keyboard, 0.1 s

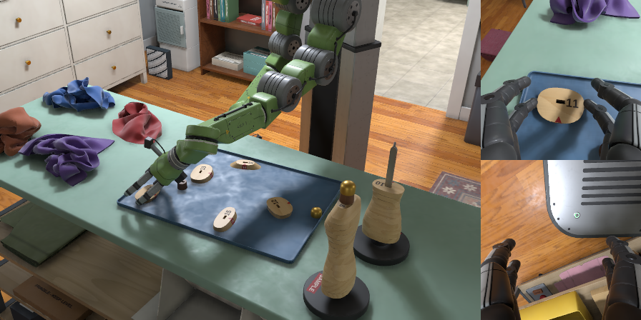R -7 1180 1847, 0 100 0, 51 0 -86, 126, tips 18 -74 147, 18 74 147, -18 74 147, -18 -74 147. L -262 815 1198, -66 71 27, 37 0 93, 87, tips 18 51 147, 18 -51 147, -18 -43 148, -18 44 147. Base. Camera 1627, -1 52 85, 100 1 0

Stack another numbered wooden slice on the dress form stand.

L> r10 x1
